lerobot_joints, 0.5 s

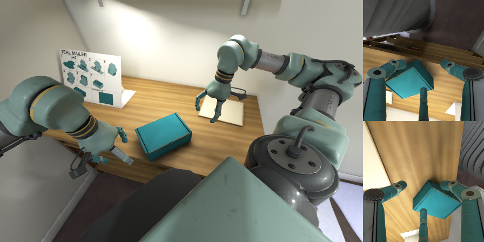R joints 78 90 -67 127 -112 110 95, 323 -393 180, 3 18 -98, 6 98 18, 80, tips 0 -48 147, 41 24 146, -42 24 147. L joints 84 14 -72 118 -131 122 137, 378 -20 179, -2 -17 -99, 23 96 -17, 80, tips 0 48 147, 41 -24 147, -42 -24 147. Torso joints 357. Base. Head -40 48. Camera 95 -44 570, 51 -43 -75, -64 -77 1
{"right_j1.pos": 78.4, "right_j2.pos": 90.4, "right_j3.pos": -67.4, "right_j4.pos": 126.9, "right_j5.pos": -111.8, "right_j6.pos": 110.4, "right_j7.pos": 95.4, "right_grip.pos": 56, "right_thumb_x.pos": 0.0, "right_thumb_y.pos": -47.7, "right_thumb_z.pos": 146.6, "right_index_x.pos": 41.3, "right_index_y.pos": 23.7, "right_index_z.pos": 146.5, "right_middle_x.pos": -42.1, "right_middle_y.pos": 24.3, "right_middle_z.pos": 146.8, "left_j1.pos": 83.6, "left_j2.pos": 14.3, "left_j3.pos": -71.6, "left_j4.pos": 117.9, "left_j5.pos": -131.1, "left_j6.pos": 121.7, "left_j7.pos": 137.2, "left_grip.pos": 56, "left_thumb_x.pos": 0.0, "left_thumb_y.pos": 48.1, "left_thumb_z.pos": 146.7, "left_index_x.pos": 41.2, "left_index_y.pos": -23.9, "left_index_z.pos": 146.9, "left_middle_x.pos": -42.0, "left_middle_y.pos": -23.7, "left_middle_z.pos": 146.7, "t1.pos": 356.6, "forward.pos": 0.0, "left.pos": 0.0, "turn_left.pos": 0.0, "pan.pos": -39.6, "tilt.pos": 48.1}

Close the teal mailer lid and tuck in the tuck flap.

{"right_j1.pos": 78.4, "right_j2.pos": 90.3, "right_j3.pos": -67.4, "right_j4.pos": 127.1, "right_j5.pos": -111.9, "right_j6.pos": 110.5, "right_j7.pos": 95.6, "right_grip.pos": 57, "right_thumb_x.pos": 0.0, "right_thumb_y.pos": -47.6, "right_thumb_z.pos": 146.6, "right_index_x.pos": 41.9, "right_index_y.pos": 24.5, "right_index_z.pos": 146.4, "right_middle_x.pos": -41.8, "right_middle_y.pos": 24.2, "right_middle_z.pos": 146.8, "left_j1.pos": 83.5, "left_j2.pos": 14.5, "left_j3.pos": -71.5, "left_j4.pos": 118.1, "left_j5.pos": -131.1, "left_j6.pos": 121.6, "left_j7.pos": 137.4, "left_grip.pos": 56, "left_thumb_x.pos": 0.0, "left_thumb_y.pos": 47.6, "left_thumb_z.pos": 146.7, "left_index_x.pos": 41.1, "left_index_y.pos": -24.5, "left_index_z.pos": 146.9, "left_middle_x.pos": -42.0, "left_middle_y.pos": -23.7, "left_middle_z.pos": 146.8, "t1.pos": 356.6, "forward.pos": 0.2, "left.pos": 0.0, "turn_left.pos": 0.0, "pan.pos": -39.6, "tilt.pos": 48.1}
